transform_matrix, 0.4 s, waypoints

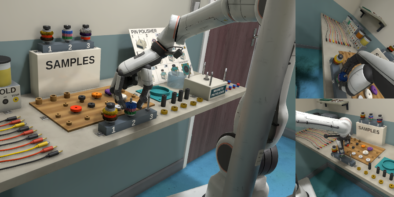R 476 111 73, -1 0 -100, 40 92 0, 33, tips 21 40 177, 33 93 178, 9 94 178, -15 61 79, -31 59 72. Base. Camera -360 558 463, 80 -49 -36, -49 -87 10
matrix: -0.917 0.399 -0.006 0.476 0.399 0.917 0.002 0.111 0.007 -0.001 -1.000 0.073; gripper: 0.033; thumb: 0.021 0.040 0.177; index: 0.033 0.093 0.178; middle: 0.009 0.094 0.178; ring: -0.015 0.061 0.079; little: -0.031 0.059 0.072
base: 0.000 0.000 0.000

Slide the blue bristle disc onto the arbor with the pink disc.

matrix: -0.917 0.399 -0.007 0.476 0.399 0.917 0.002 0.110 0.007 -0.001 -1.000 0.075; gripper: 0.037; thumb: 0.021 0.038 0.177; index: 0.034 0.096 0.178; middle: 0.009 0.097 0.178
